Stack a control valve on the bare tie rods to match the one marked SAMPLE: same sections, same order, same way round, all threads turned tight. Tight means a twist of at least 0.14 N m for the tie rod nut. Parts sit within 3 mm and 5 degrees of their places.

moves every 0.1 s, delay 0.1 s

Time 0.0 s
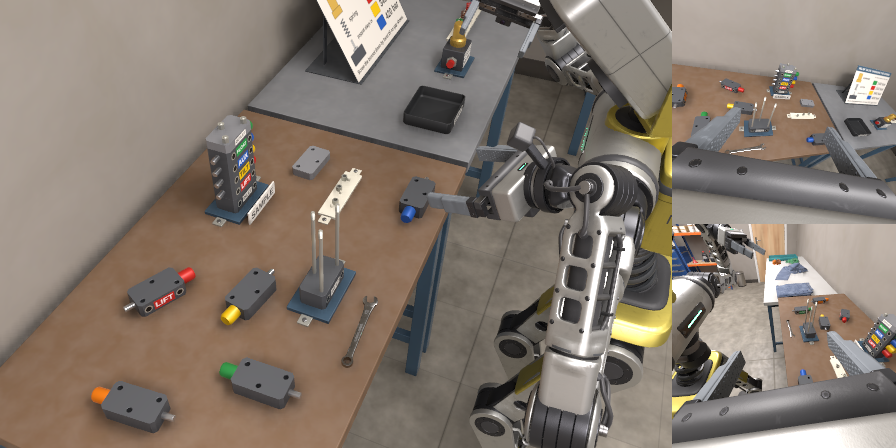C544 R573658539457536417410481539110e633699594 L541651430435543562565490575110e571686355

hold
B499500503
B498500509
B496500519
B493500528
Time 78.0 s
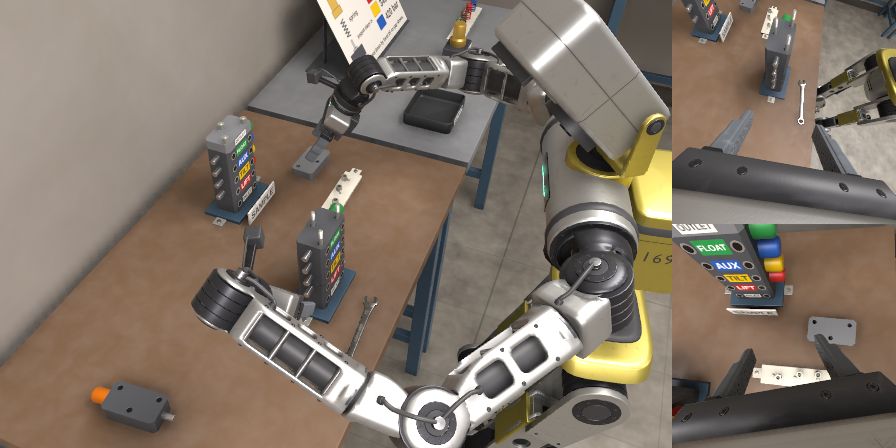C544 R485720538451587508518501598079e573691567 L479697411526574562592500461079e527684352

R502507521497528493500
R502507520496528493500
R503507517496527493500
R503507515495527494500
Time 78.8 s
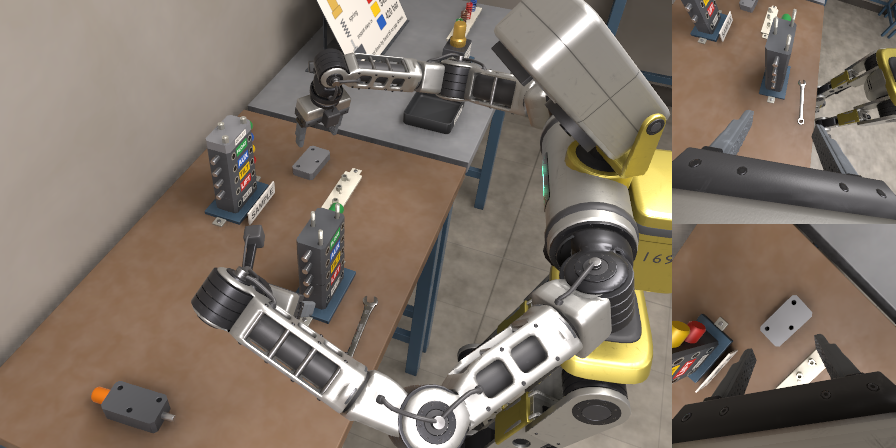C544 R486726555486596523587501549079e562691559 L479697411526575561592500461079e527684353

R499506508492527498500
R497505507492527499500
R495505507493527499500
R494505506493527500500
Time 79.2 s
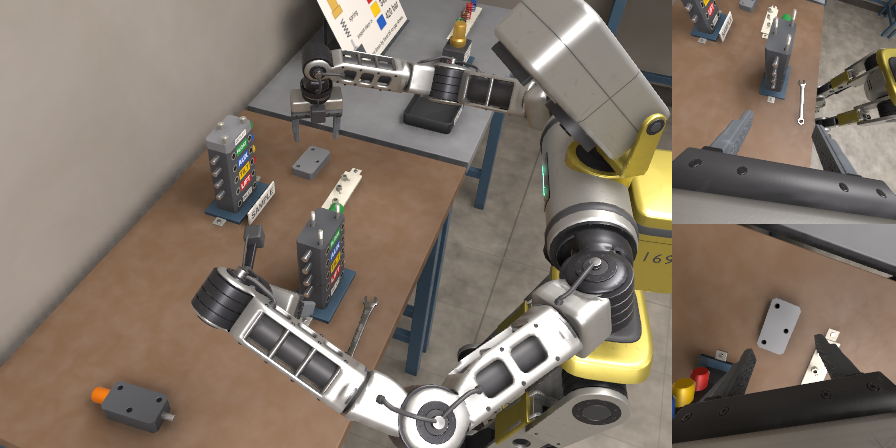C544 R486729558498599514600500509079e557690555 L479697411526575561592500461079e527684353

R493505505493526501500
R493504505493523502500
R493503505495519502500
R494502503497514502500
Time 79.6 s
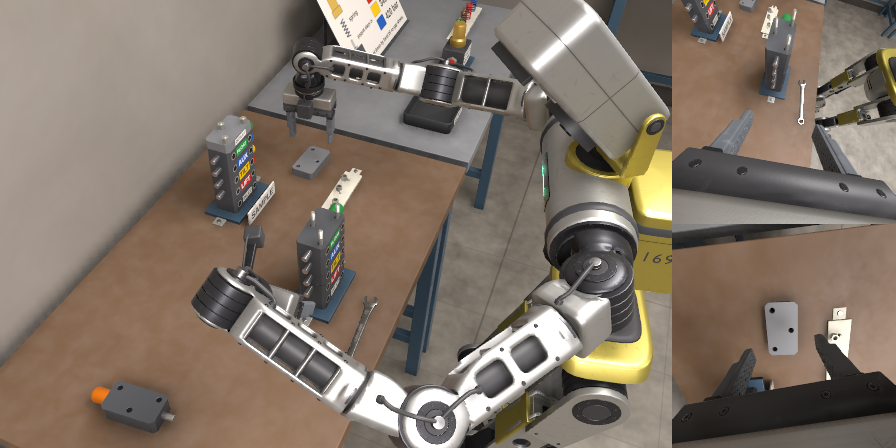C544 R483731561501600503595500470079e553689551 L479697411526575561592500461079e527684353

R497501501498507501500
R499500501
hold
hold
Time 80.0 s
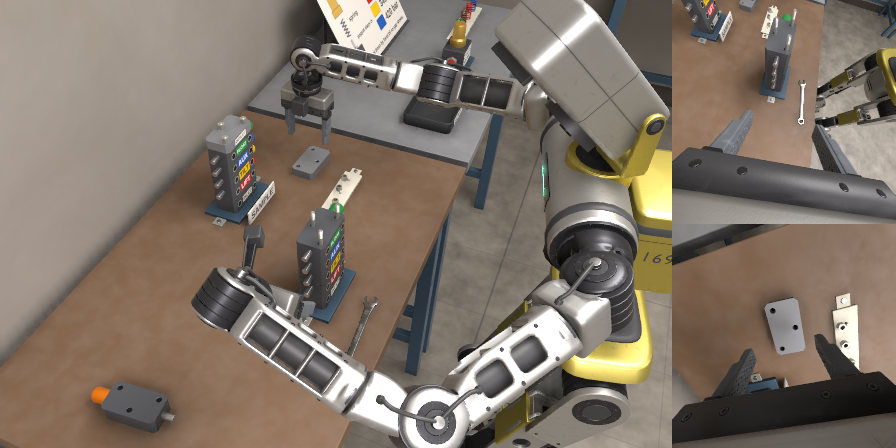C544 R481732562500600499590500457079e552688550 L479697411526575561592500461079e527684353

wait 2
L500501500
hold
L500501499
hold
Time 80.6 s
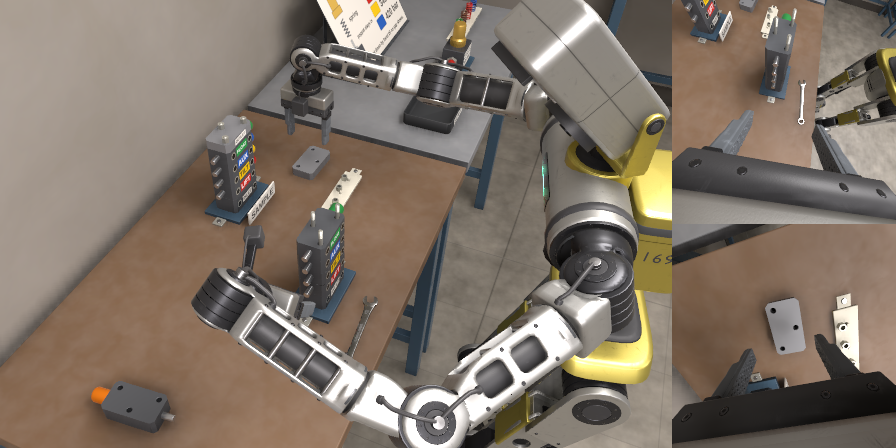C544 R481732562500600499591500458079e552688550 L479697411526575561592500461079e527684353

hold
R501501500
R502509500500501500500
R503518500
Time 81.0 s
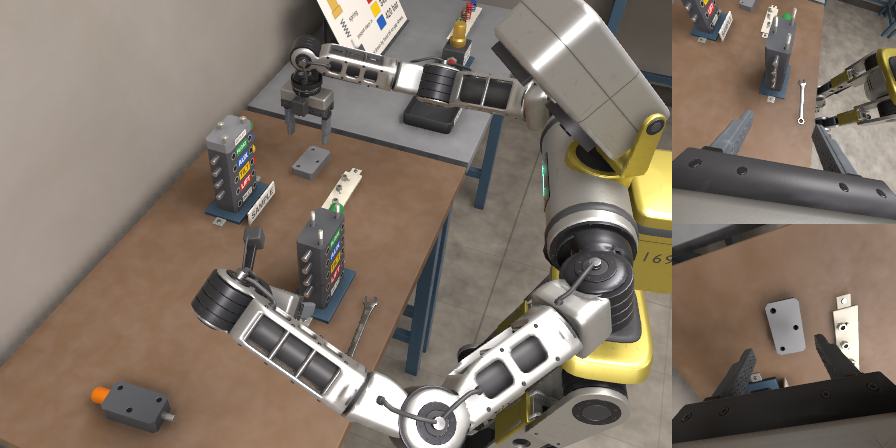C544 R482732562500600499591500458079e552688550 L479697411526575561592500461079e527684352

R503524500500501500500
R503526499
R502525499501501500500
R501522500
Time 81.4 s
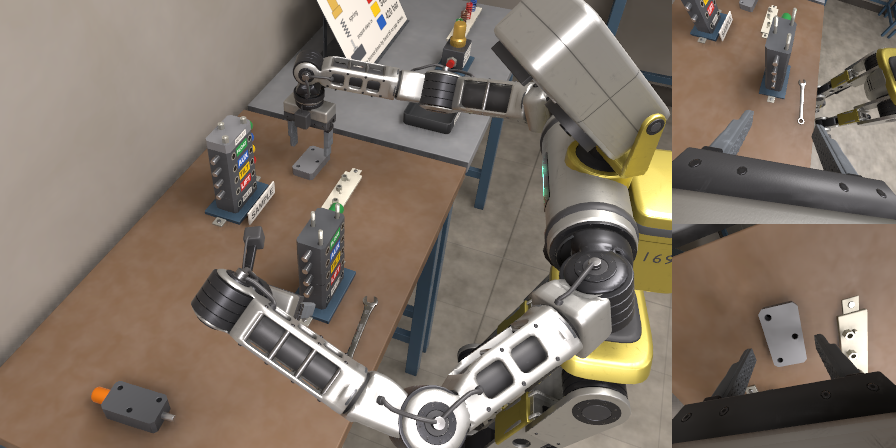C544 R483742561500600499590500456079e554693550 L479697411526575561592500461079e527684352

R500520500
R500517500
R500510500
hold
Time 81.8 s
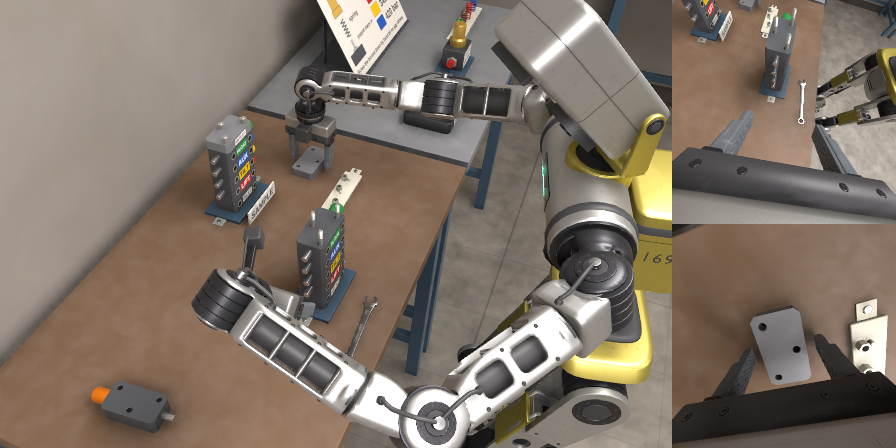C544 R483751561500600500590500456079e554696549 L479697411526575561592500461079e527684352

hold
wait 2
R500500500500500500463
hold
hold
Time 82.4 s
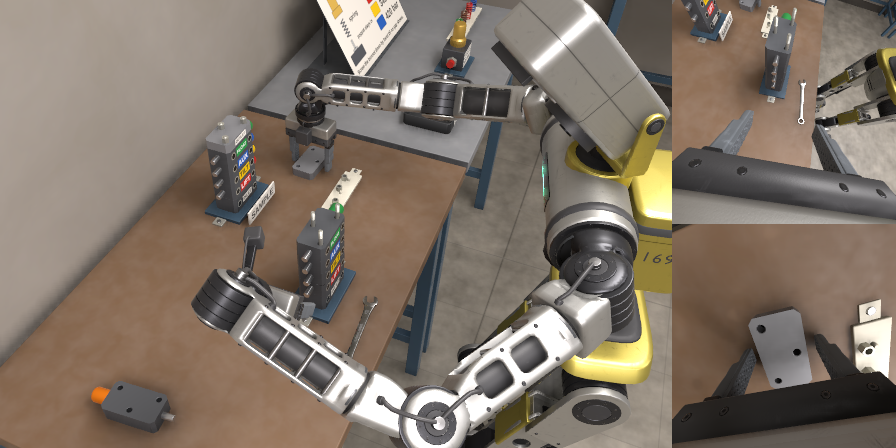C544 R483751561500600500590500456073e554696549 L479697411526575561592500461079e527684352

hold
R500495500
R500485500
R500473497500497500500
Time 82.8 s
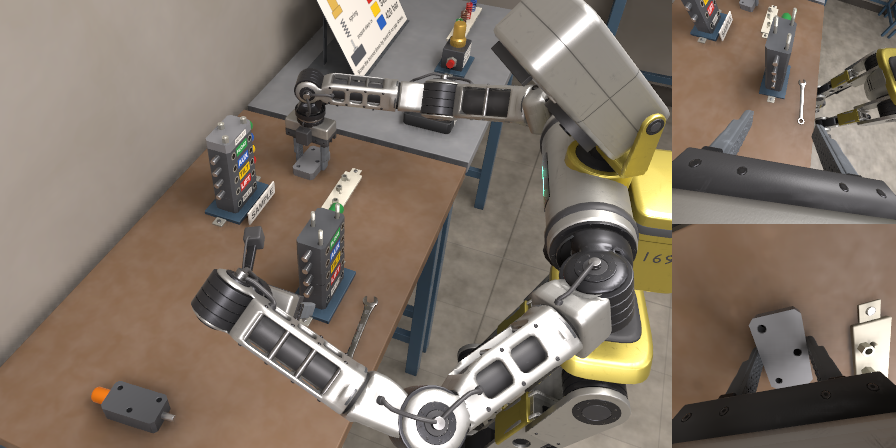C544 R483751561501600500590500456056e554696549 L479697411526575561592500461079e527684352

R500465490500491500500
R501466483500484500500
R501473476500478501500
R502481472500474500500
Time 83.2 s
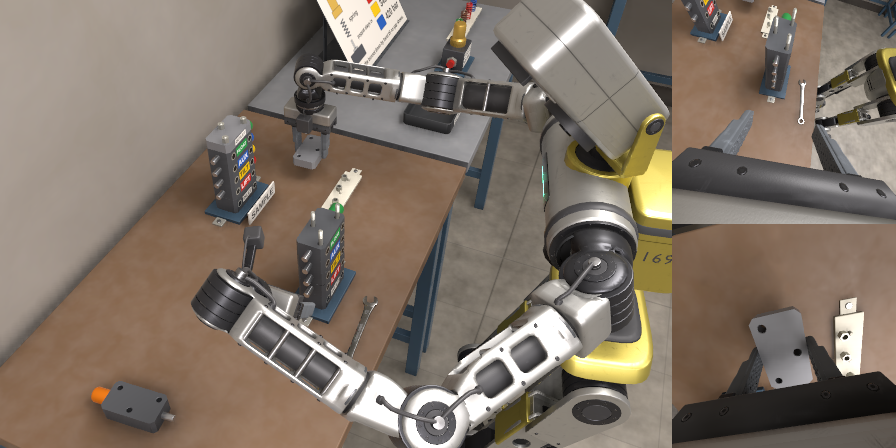C544 R483739557500600500595500468056e554693551 L479697411526575561592500461079e527684352

R502484471500472500500
R501484471499472500500
R502484472500472500500
R501484473500473500500
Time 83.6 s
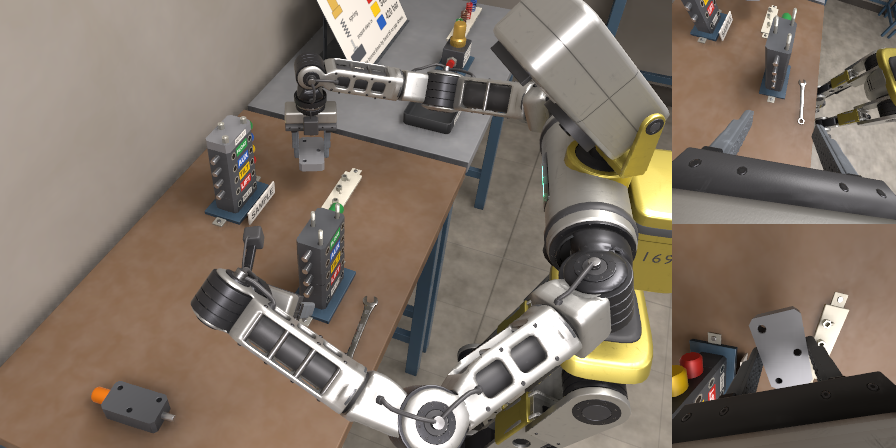C544 R484732545500600500600500510056e554692551 L479697411526575561592500461079e527684352

R500484474500473500500
R501484475500472500500e495486500
R501485476500472500500e497483502
R500485478500473500500e496486499
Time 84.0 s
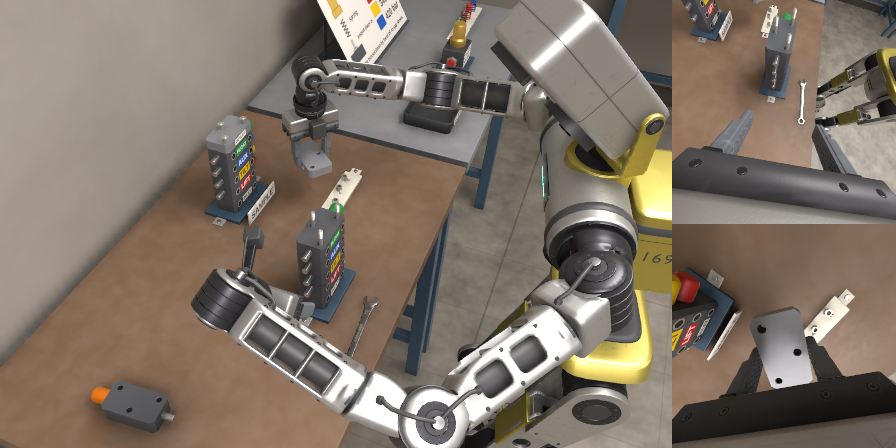C544 R484726533500600501586500551056e552689550 L479697411526575561592500461079e527684352

R499486479499473500500e494486497
R499486480499473500500e494485497
R499486482500473500500
R499486482500473501500e494489495
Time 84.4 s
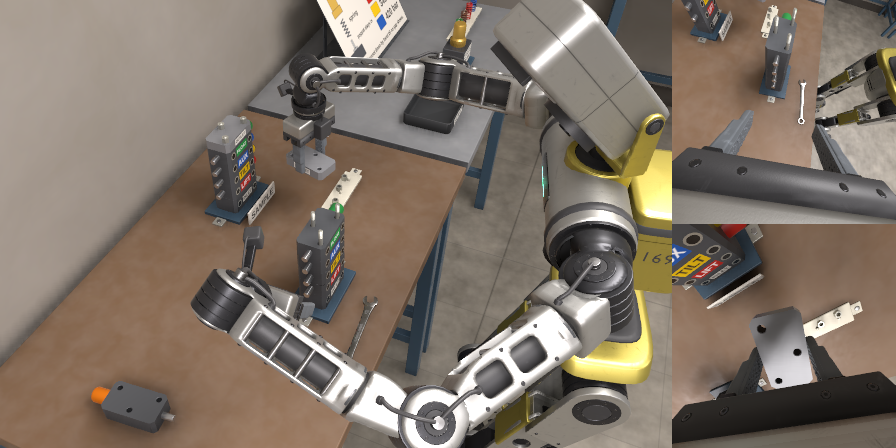C544 R484721524500600500557500582056e550683549 L479697411526575561592500461079e527684352

R498486481500473501500e494485495
R498486481500473500500
R499485481500473500500
R499485479500472500500e493488491
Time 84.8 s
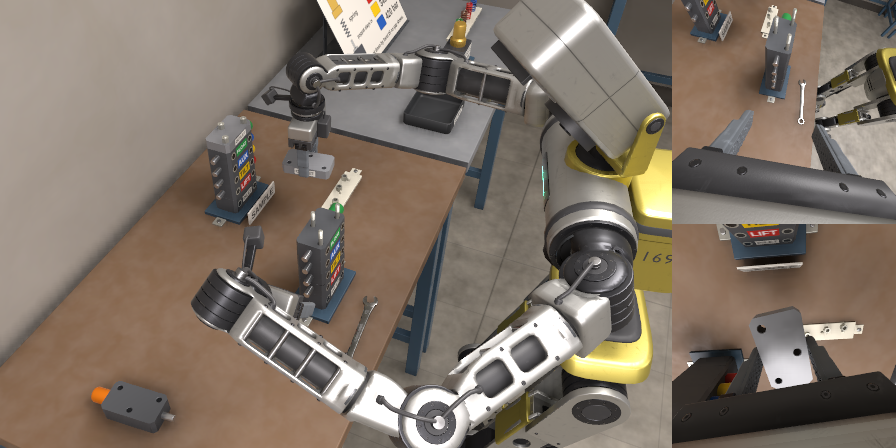C544 R483716516500600500518500598056e547678546 L479697411526575561592500461079e527684352

R498484479500472500500e492482490
R498483478500473500500
R499483477500473501500
R499483476500473501500e493484487 Le500499500
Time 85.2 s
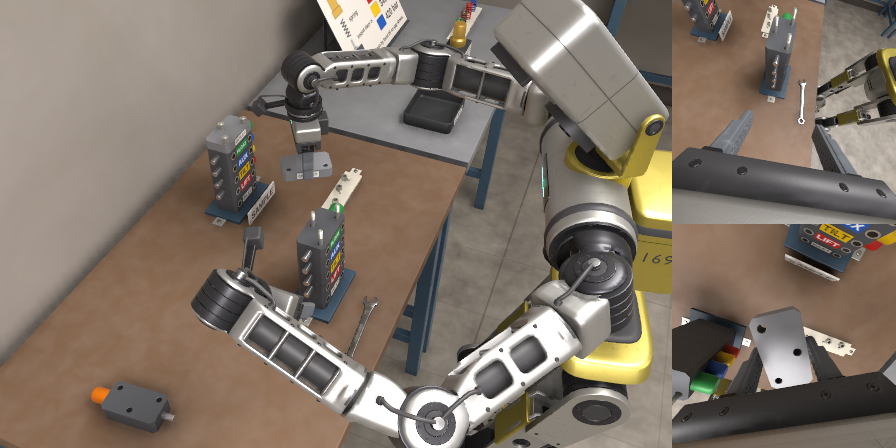C544 R483710506500600500475500597056e543672542 L479697411526575561592500461079e527684352

R499483476500473500500e492481485
R498482476500472500500
R498482475500472500500
R499482475500473500500
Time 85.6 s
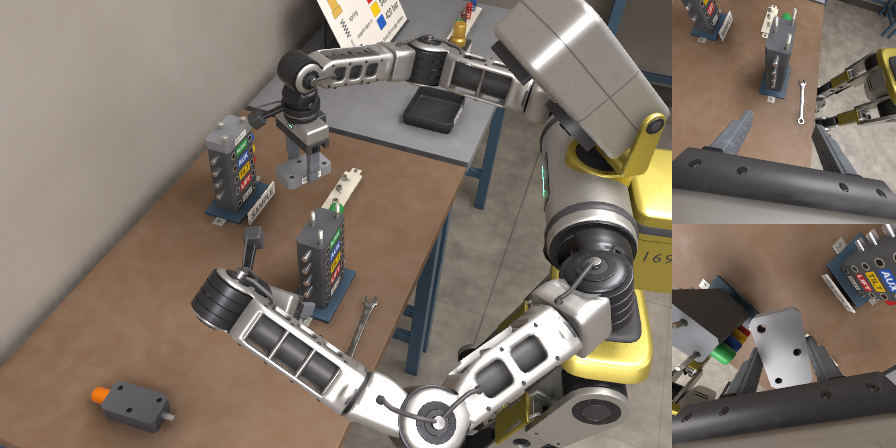C544 R482703495500600500437500578056e540666535 L479697411526575561592500461079e527684352

R499482475500474500500e495483481
R499484478500477501500e497482484
R499488484500483501500
R500492491500490500500
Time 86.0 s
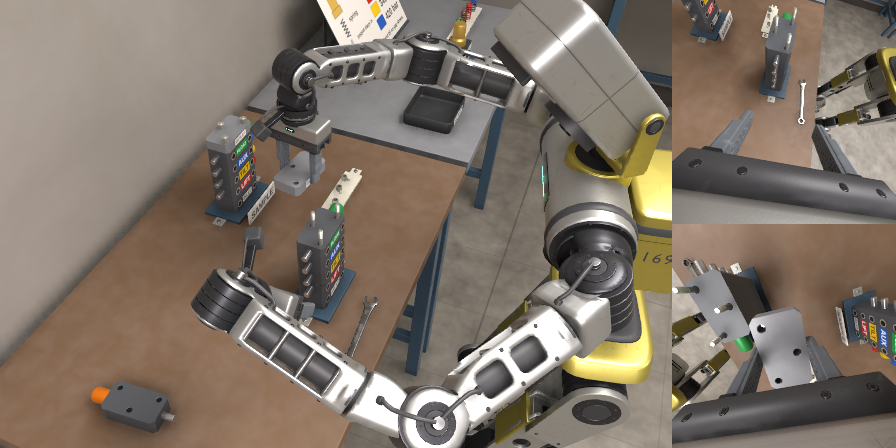C544 R481697485500600500412500547056e538659527 L479698411526575561592500461079e527684352

hold
hold
R500498500
R500498500500500500500
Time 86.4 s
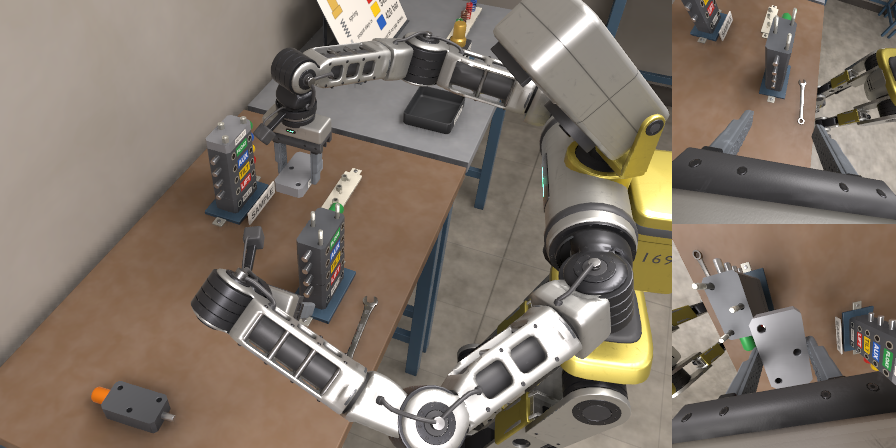C544 R481695482500600499408500539056e537658525 L479697411526575561592500461079e527684352

hold
hold
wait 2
R502497500
hold
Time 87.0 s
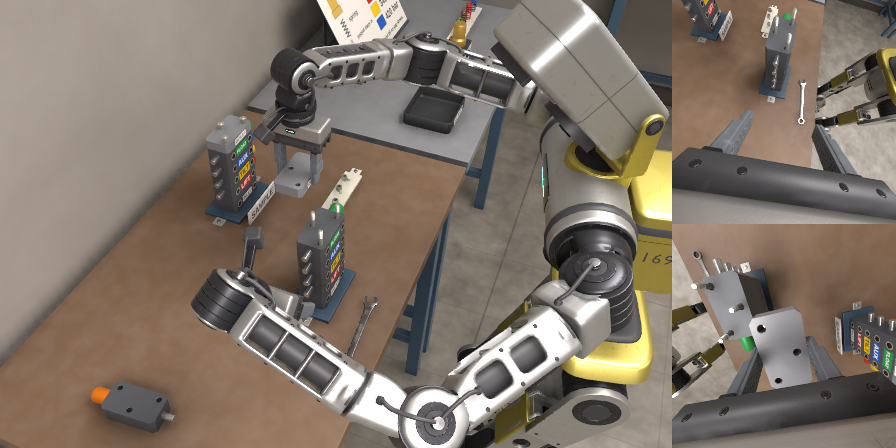C544 R481695482500600500408500539056e537658525 L479697411526575561592500461079e527684352

hold
hold
R504498492
R508498484
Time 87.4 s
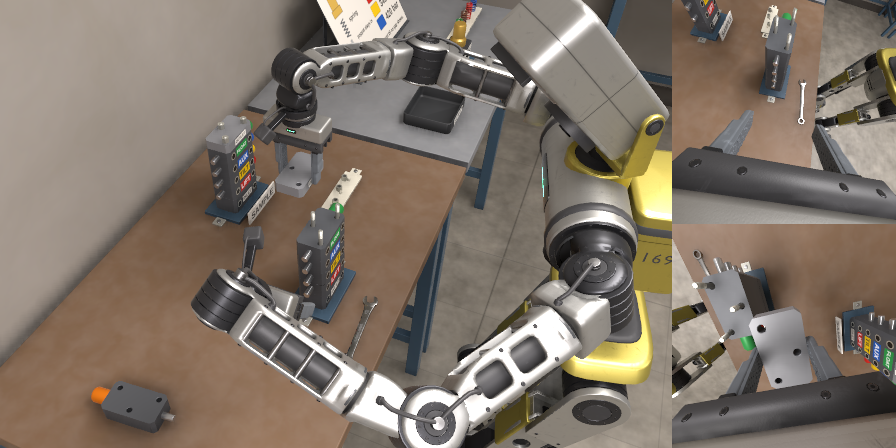C544 R482695482500600499408500539056e537658525 L479697411526575561592500461079e527684352

R512499477
R514500473
R515501470e498494489
R514500471e499491489
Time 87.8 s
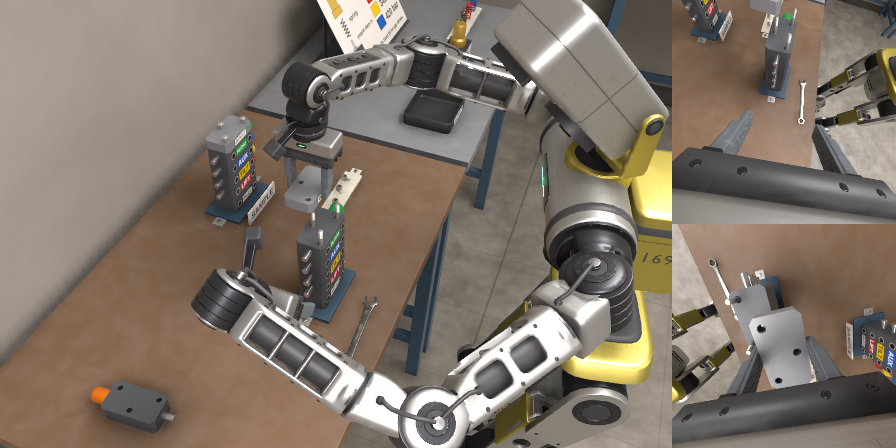C544 R487696471500600500408500539056e536659522 L479697411526575561592500461079e527684352

R512499476e498494489
R509499482e498498491
R505498490e499498494
hold
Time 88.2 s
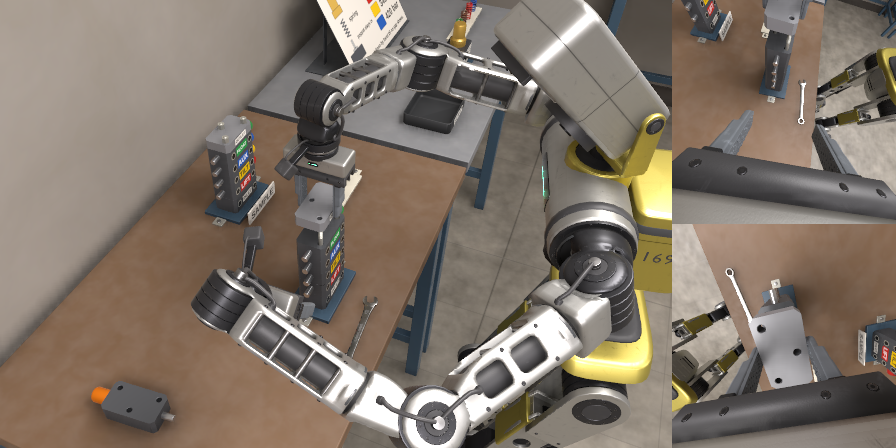C544 R492697462500600500408500539056e536657518 L479697411526575561592500461079e527684352

hold
hold
R501498501
R501499501501499499500
R501500500
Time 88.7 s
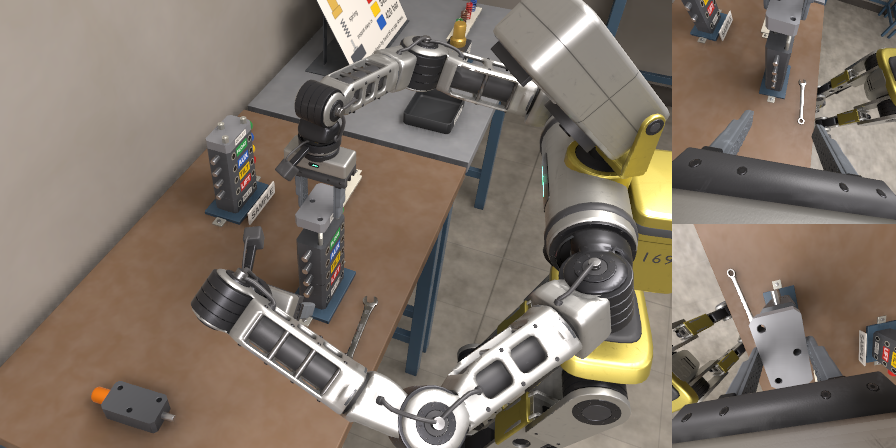C544 R492697462500600500408500539056e536656518 L479697411526575561592500461079e527684352

R500501499500500500500
R500502500
R501502501
R501502500
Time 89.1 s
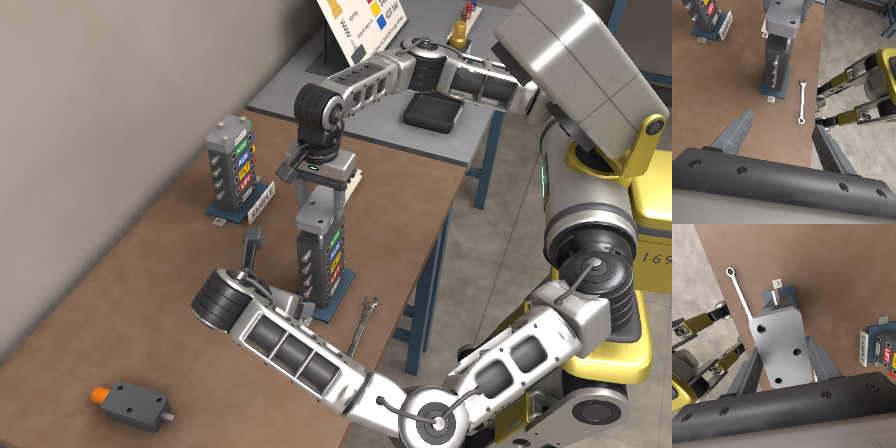C544 R492698462500600500408500538056e536657517 L479697411526575561592500461079e527684352

R500502500
R500502500
R500500500
hold
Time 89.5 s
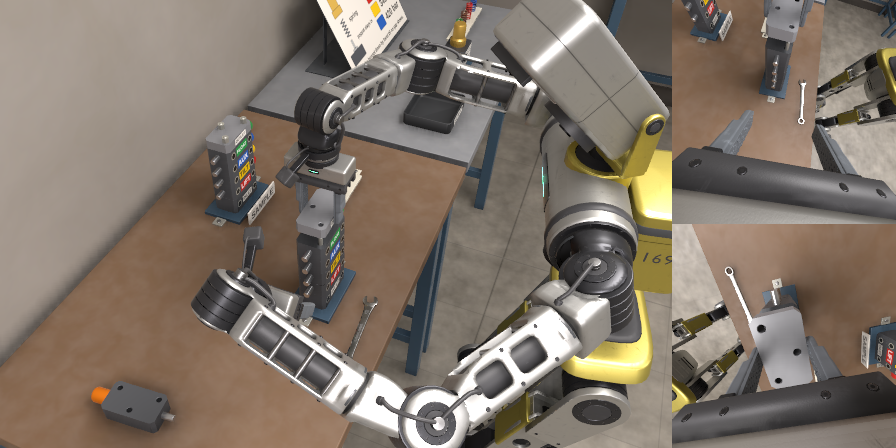C544 R492700462501600500408500539056e535658518 L479697411526575561592500461079e527684352

hold
R501503500
R501509500
R500510500
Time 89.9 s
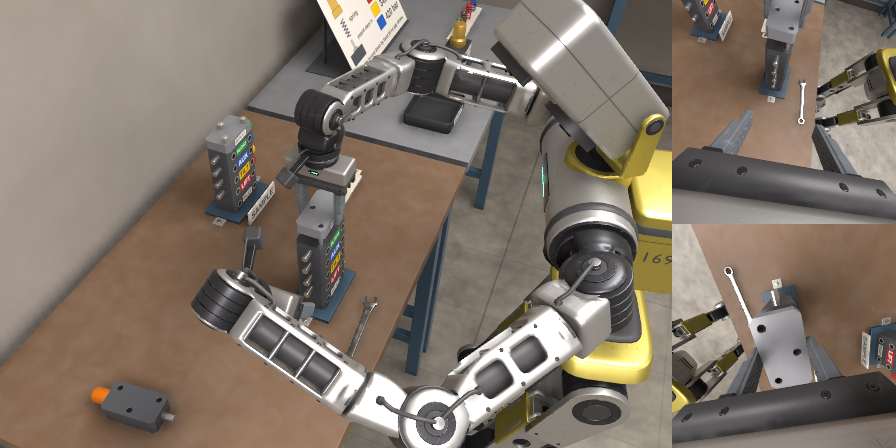C544 R492701462500600500408500538056e535659518 L479697411526575561592500461079e527684352

R500508500
R501506500
R501505500
R500502500
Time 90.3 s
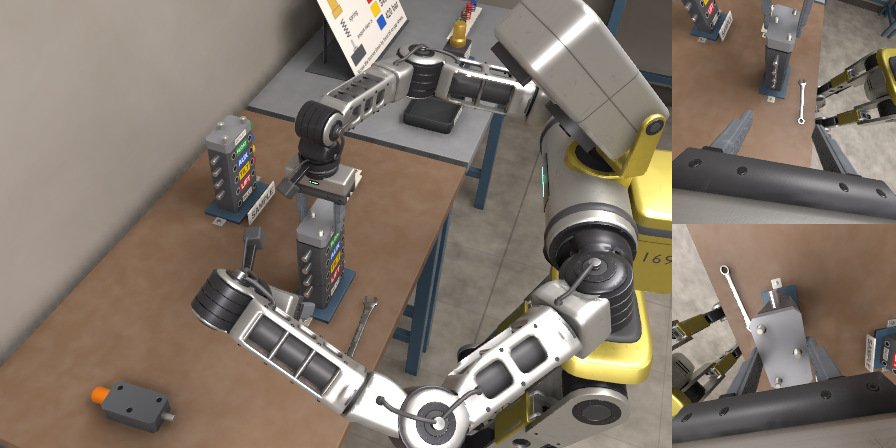C544 R492706462500600500408500539056e535661519 L479697411526575561592500461079e527684352

hold
hold
R500498500
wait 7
R500498500500500500523
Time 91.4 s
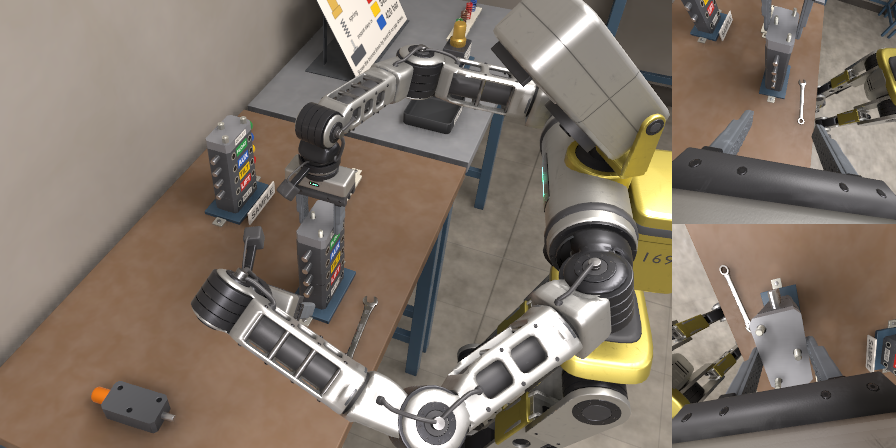C544 R492707462500600500408500538056e535662519 L479697411526575561592500461079e527684352

R500500500
hold
hold
hold
R501493500
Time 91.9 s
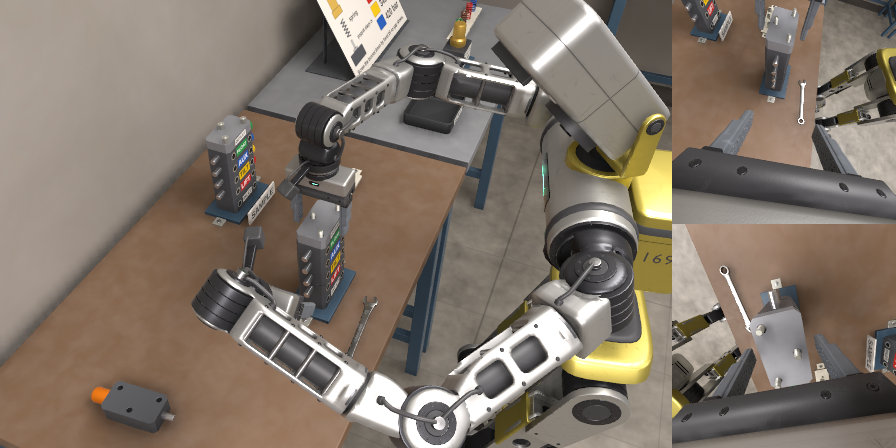C544 R492707462500600500408500538079e535662519 L479697411526575561592500461079e527684352

R501482500
R500469501
R500459503
R502471515500496500500e506479508
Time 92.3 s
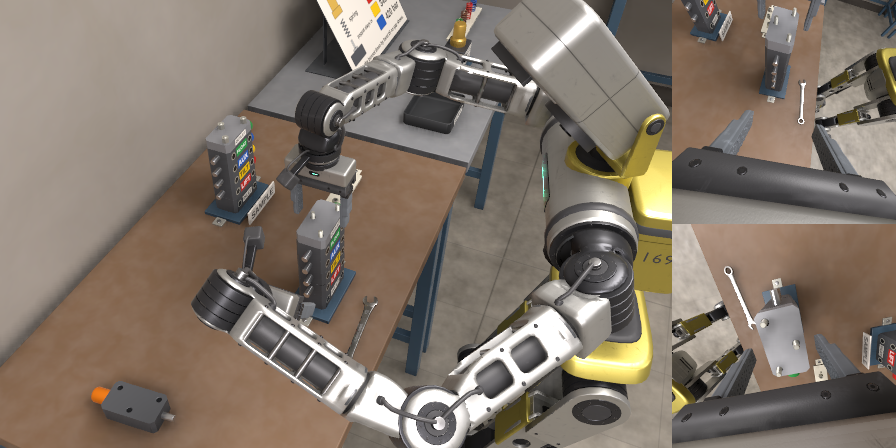C544 R492699462500600500408500538079e536658518 L479697411526575561592500461079e527684352

R503497533500491500463e510492530
R503519546500490500500e511508542
R504530548500489500500
R505535546500489500500
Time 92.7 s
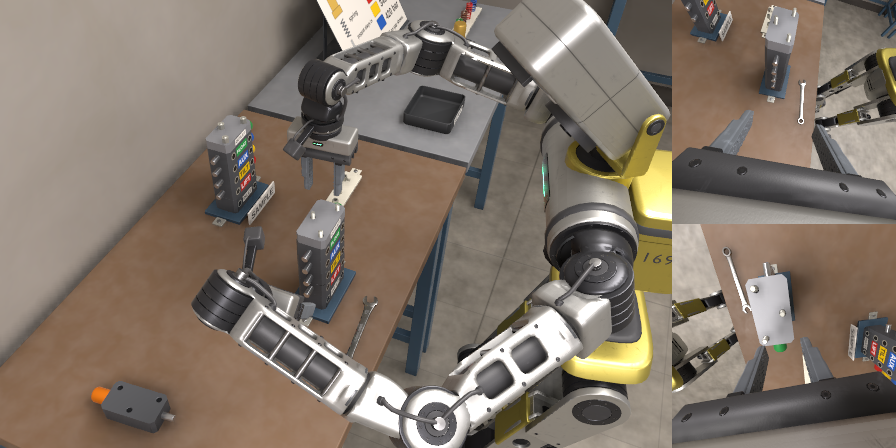C544 R493695475500600500404500529042e539654528 L479697411526575561592500461079e527684352

R505536545500489500500
R504537546500489499500
R504538545500490499500
R504538544500490500500
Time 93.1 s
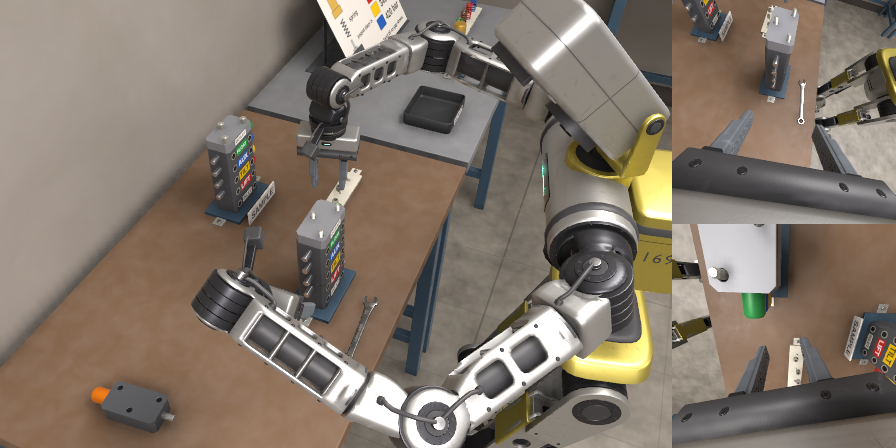C544 R495711495500600500401500512042e546664545 L479697411526575561592500461079e527684352

R504538544501489500500
R504538543501490500500
R504537541500490500500
R503532535500492500500
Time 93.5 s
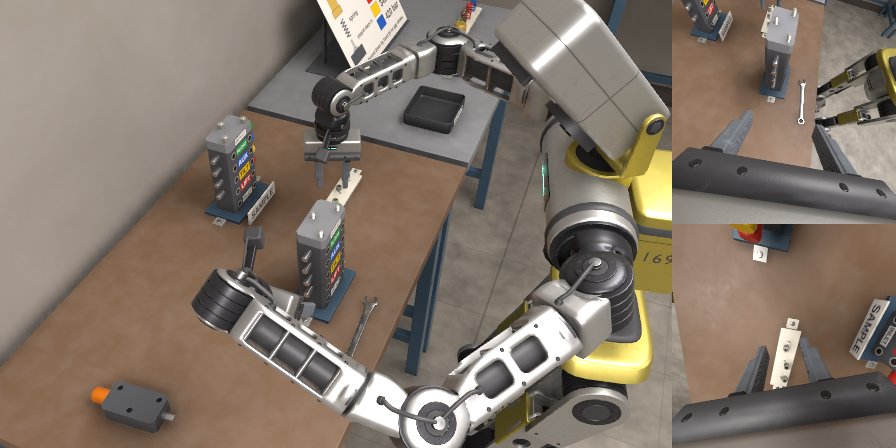C544 R496729515500600500400500496042e555672557 L479697411526575561592500461079e527684352

R502523526500494500500
R501513515 L500500500
hold
R500501501
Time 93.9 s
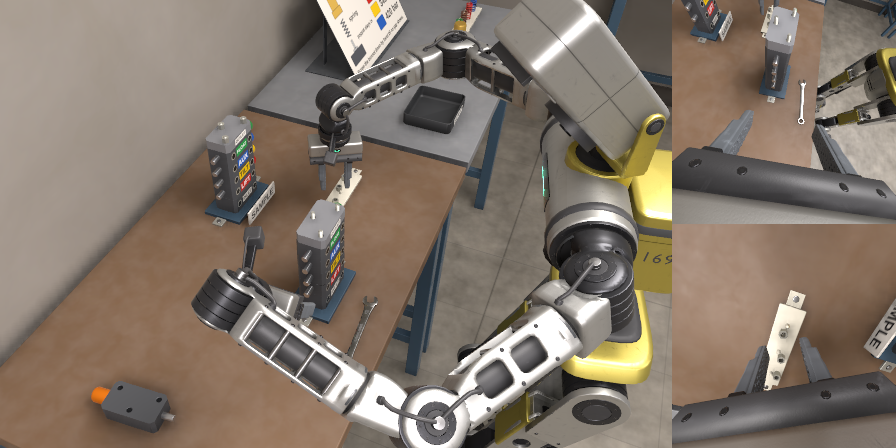C544 R497739527500600500401500486042e560676561 L479697411526575561592500461079e527684352

R500500500
R500500500500500500482
R500500499500503500500
R500502499500510501500
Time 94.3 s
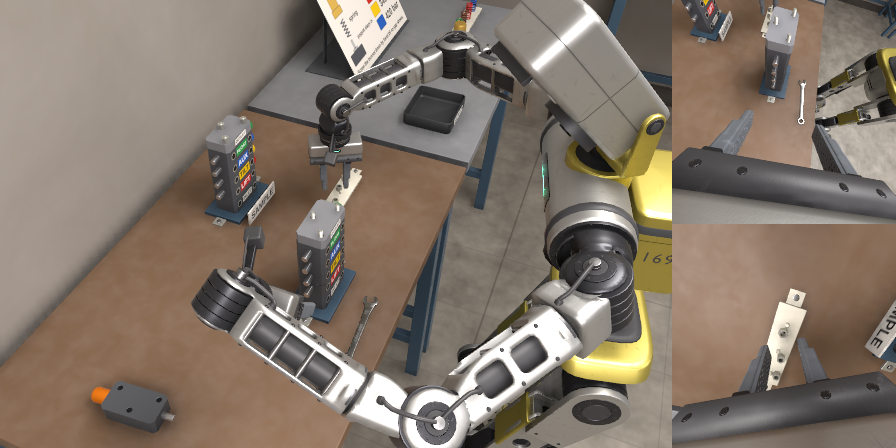C544 R497740527500600500401500487025e560676561 L479697411526575561592500461079e527684352

R500504499500519501500
R501506498500527500500
R501507497500532500500e497500498
R500508497500534500500
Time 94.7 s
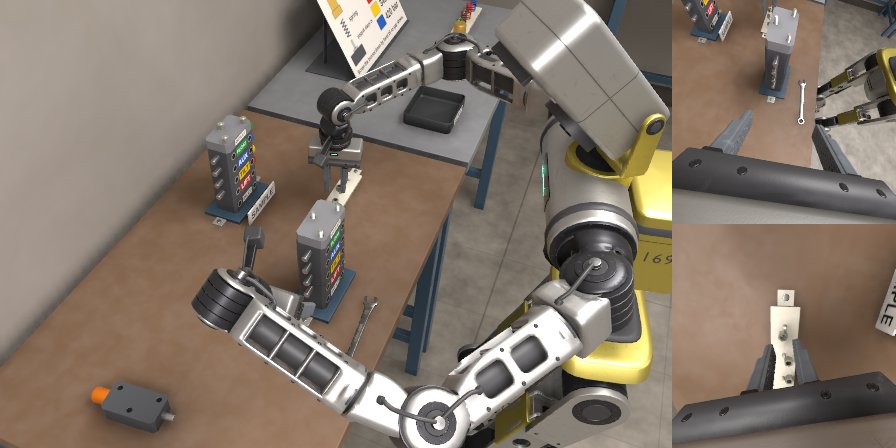C544 R498742526500600500402500520024e560677561 L479697411526575561592500461079e527684352

R500509498500530500500
R500512499500523500500
R500513499500514500500
R501513500
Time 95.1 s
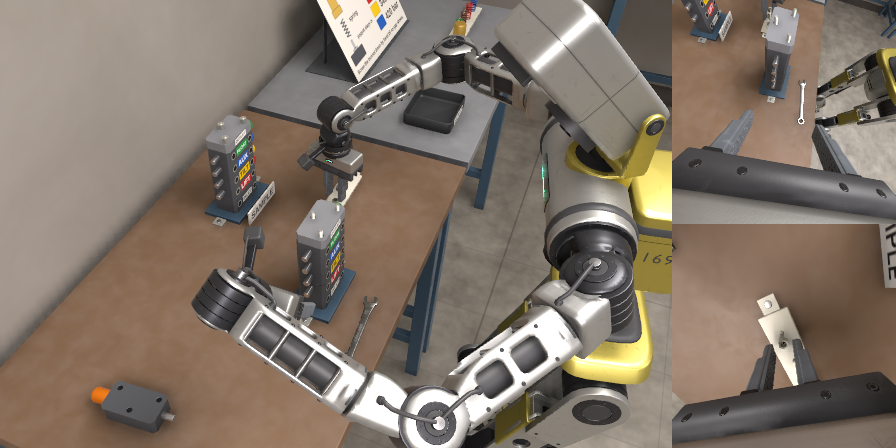C544 R498746525500600500418500557024e560679560 L479697411526575561592500461079e527684352

R500509500
R500504500500500500476
hold
hold
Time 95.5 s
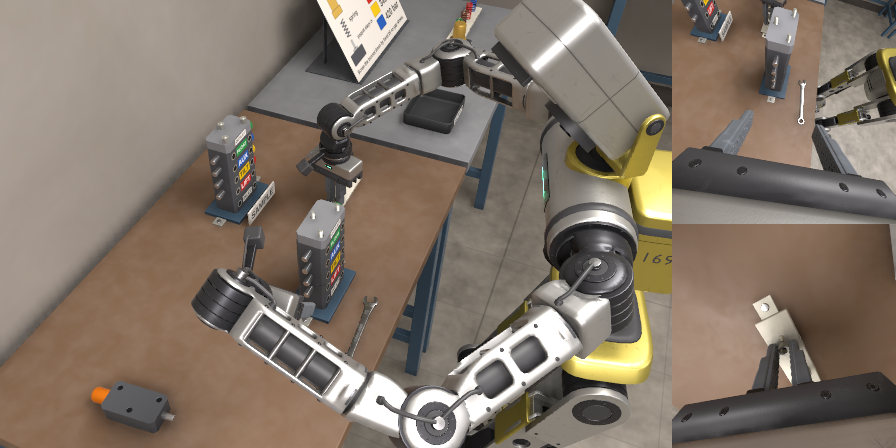C544 R498750525500600500419500559012e559680560 L479697411526575561592500461079e527684352

hold
R500500500
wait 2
R500490500
R500478499500498500500
R499468490500487500500
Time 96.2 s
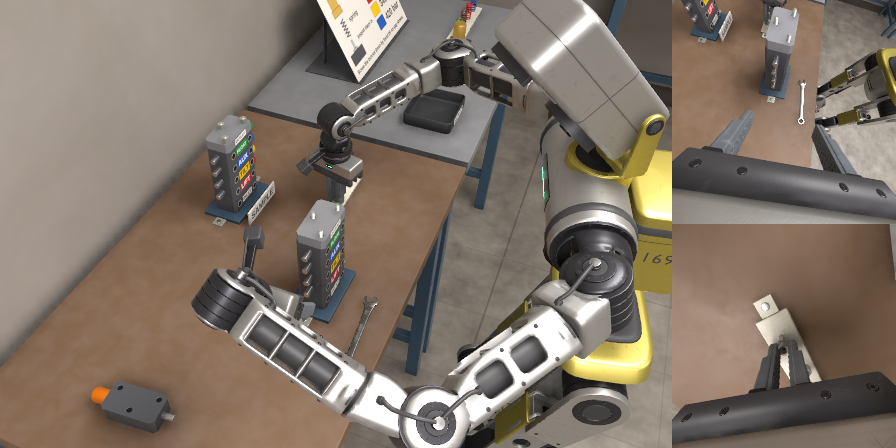C544 R498748525500600500419500559012e560680560 L479697411526575561592500461079e527684352

R497463479500475500500
R496460470500464500500
R496460465500456500500
R497459463500454500500
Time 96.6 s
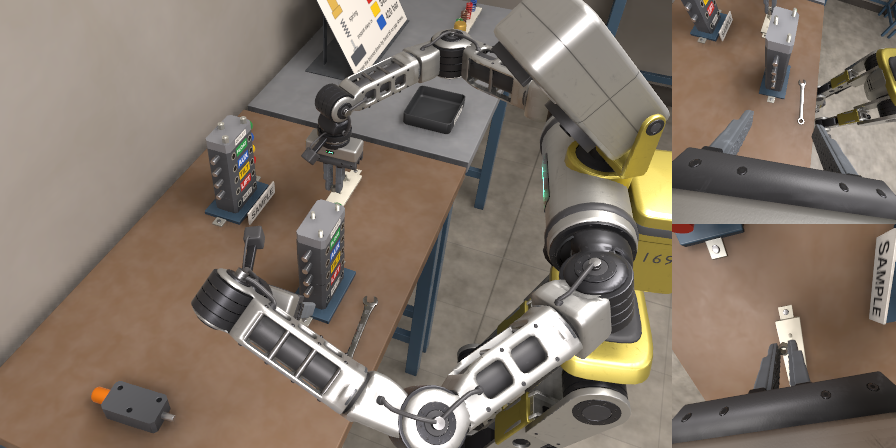C544 R497732517500600500404500527012e556674558 L479697411526575561592500461079e527684352

R498458464500453500500
R501457465500453500500
R503456466500453499500
R504456466500453499500e487476478
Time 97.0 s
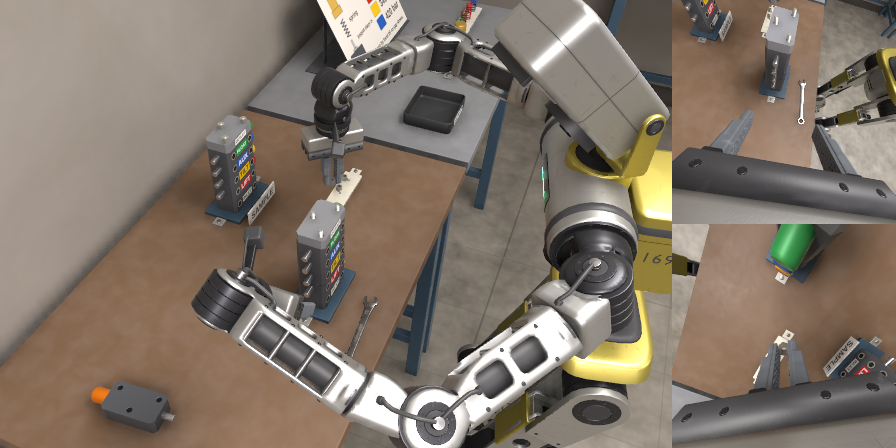C544 R496713501499600500410499457012e549666550 L479697411526575561592500461079e527684352

R504458465500453500500
R502467462500454500500
R498476458500453500500e487480467
R494485454500453500500e487482462
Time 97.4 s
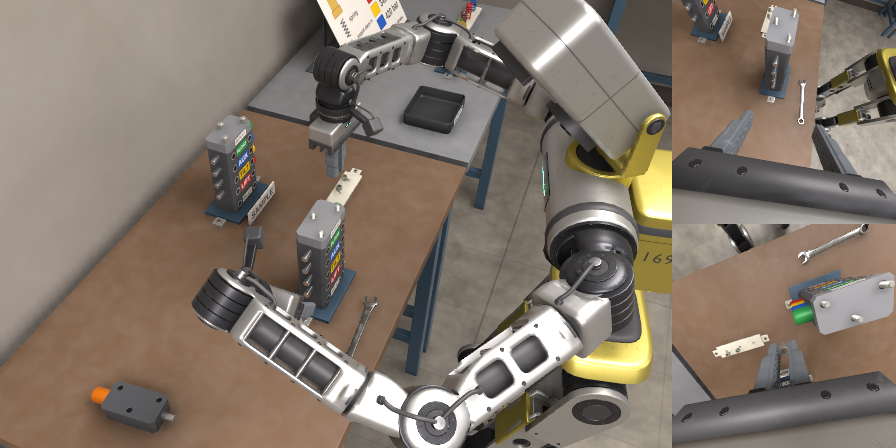C544 R498695485500600500461500408012e543656539 L480697411526575561592500461079e527684352

R491492451500454500500
R489499449500454500500
R488503450500457501500
R489504460500467501500
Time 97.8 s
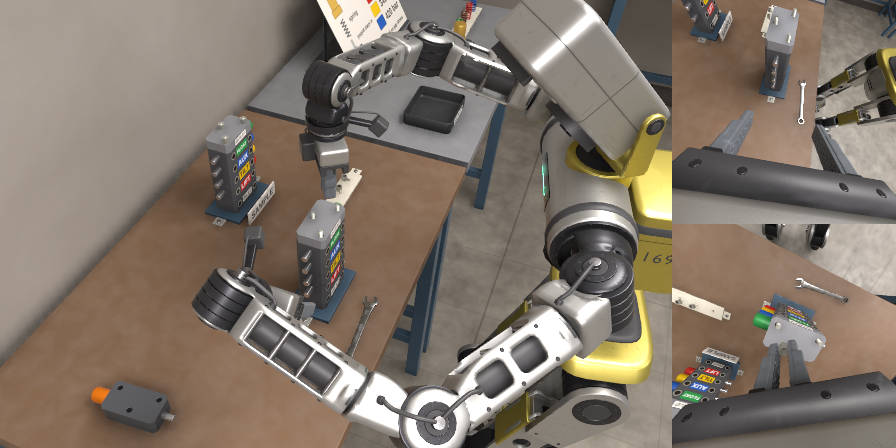C544 R494691464501600500531500405012e537652519 L479697411526575561592500461079e527684352

R492504473500478501500
R496503488499489501500
R499501497
hold
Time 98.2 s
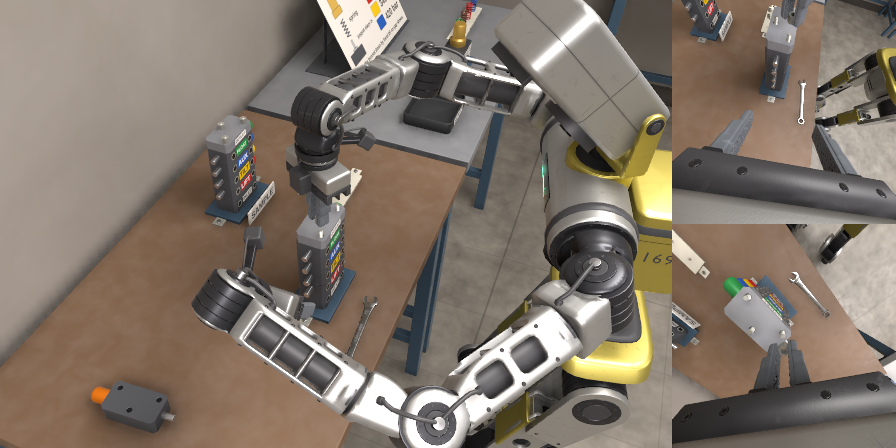C544 R491693451500600500563500422012e535653506 L479697411526575561592500461079e527684352

R500500500500500500500
hold
R501502501
R502504503
R502505503
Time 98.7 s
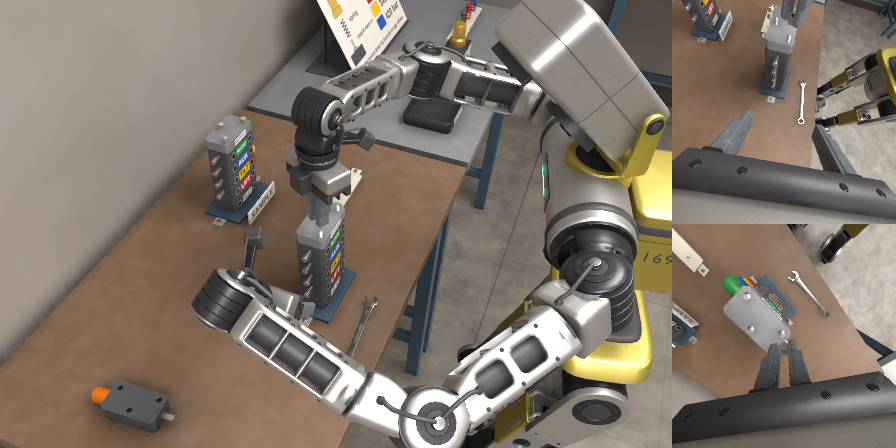C544 R491693451500600500564500423012e535653506 L479697411526575561592500461079e527684352

R502505502
R502505501
R500505501
R500505500
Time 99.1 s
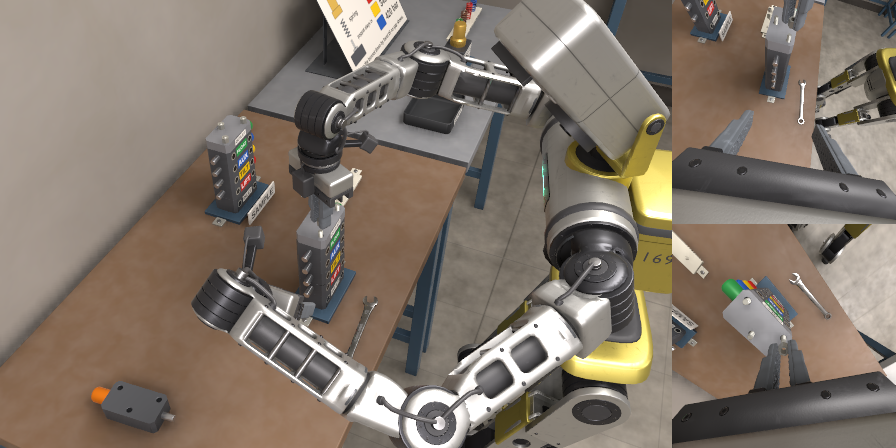C544 R492695452500600500563500423012e535654508 L479697411526575561592500461079e527684352

R500506500
R500506500
R500505500
R500505500
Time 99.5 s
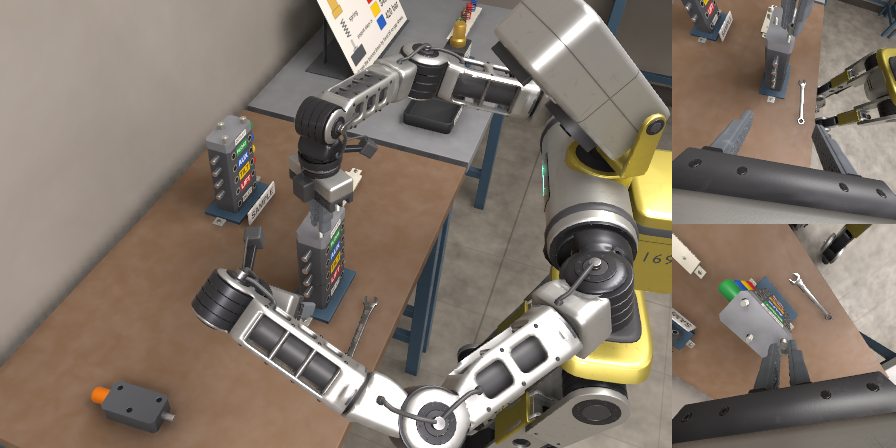C544 R492698452500600500563500423012e535656509 L479697411526575561592500461079e527684352

R500506500
R500506500
R500506500
R501504500
